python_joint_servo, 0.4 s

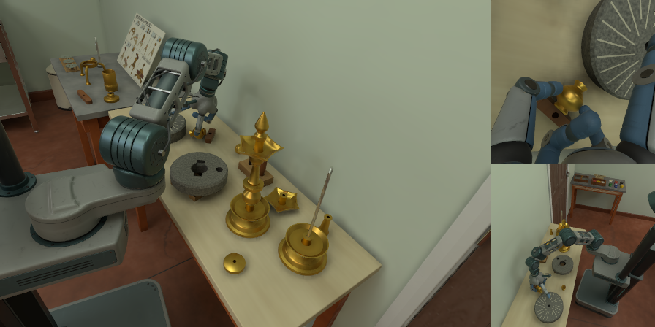R joints -3 -44 55 65 -24 55 1, 503 442 57, -14 18 -97, 41 91 11, 45, tips 0 -36 158, 129 0 133, 0 28 163, 24 0 98. Torso joints 571. Base. Camera 178 -577 698, 38 70 -61, 90 -42 10
arm.servo_j([-0.061, -0.763, 0.967, 1.134, -0.413, 0.965, 0.016])
arm.gripper.move(0.045)
arm.move_thumb(0.000, -0.036, 0.158)
arm.move_index(0.129, 0.000, 0.133)
arm.move_middle(0.000, 0.028, 0.163)
arm.move_ring(0.024, 0.000, 0.098)
torso.move(0.571)
base.move(0.000, 0.000, 0.000)

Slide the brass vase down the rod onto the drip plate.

arm.servo_j([0.106, -0.901, 0.831, 1.417, -0.408, 0.742, 0.227])
arm.gripper.move(0.036)
arm.move_thumb(0.000, -0.033, 0.158)
arm.move_middle(0.000, 0.022, 0.163)
arm.move_ring(0.023, 0.000, 0.098)
